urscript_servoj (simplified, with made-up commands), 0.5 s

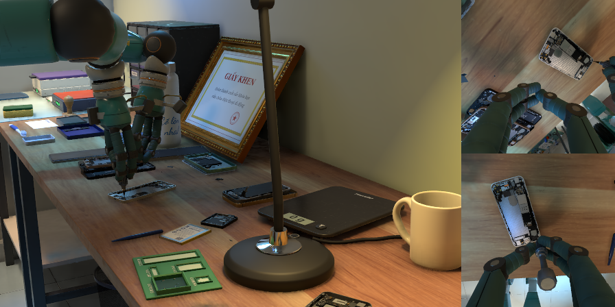R joints 110 54 -83 105 86 -83 163, 502 -107 61, 7 -8 -99, 6 -99 8, 3, tips 0 -10 144, 12 8 146, -12 12 145. L joints 108 27 -70 47 -81 95 -95, 581 20 56, -28 -12 -95, -70 -65 29, 0, tips 0 4 145, 12 -4 146, -12 -5 146. Torso joints 383. Base. Camera 172 -1256 391, 43 87 -25, 90 -45 -2
right: servoj([1.9284, 0.9349, -1.4565, 1.8285, 1.4982, -1.4442, 2.8364])
right: rq_move(249)
right: set_thumb([0.000, -0.010, 0.144])
right: set_index([0.012, 0.008, 0.146])
right: set_middle([-0.012, 0.012, 0.145])
left: servoj([1.8798, 0.4667, -1.2224, 0.8130, -1.4070, 1.6554, -1.6555])
left: rq_move(255)
left: set_thumb([0.000, 0.004, 0.145])
left: set_index([0.012, -0.004, 0.146])
left: set_middle([-0.012, -0.005, 0.146])
set_torso([0.383])
set_base([0.000, 0.000, 0.0000])

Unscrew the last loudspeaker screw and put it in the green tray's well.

right: servoj([1.9287, 0.9355, -1.4543, 1.8325, 1.4987, -1.4457, 2.8395])
right: rq_move(255)
right: set_thumb([0.000, 0.003, 0.138])
right: set_index([0.012, 0.003, 0.144])
right: set_middle([-0.012, -0.004, 0.138])
left: set_thumb([0.000, 0.003, 0.144])
left: set_index([0.012, -0.003, 0.146])
left: set_middle([-0.012, -0.004, 0.145])
